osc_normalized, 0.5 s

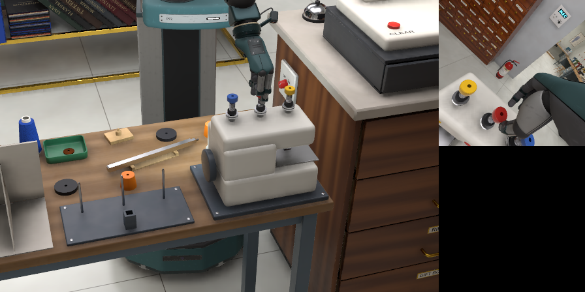R 709 174 267, -1 0 -100, 97 24 -1, 18, tips 11 23 124, 15 69 125, 7 44 74. Camera 2134 -44 1090, -83 7 -56, 8 100 2

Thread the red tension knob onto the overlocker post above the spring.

[-0.127, 0.180, -0.003, -0.006, -0.004, 0.075, 0.70, 0.015, 0.017, -0.002, 0.000, 0.000, 0.000, 0.000, 0.000, 0.000]
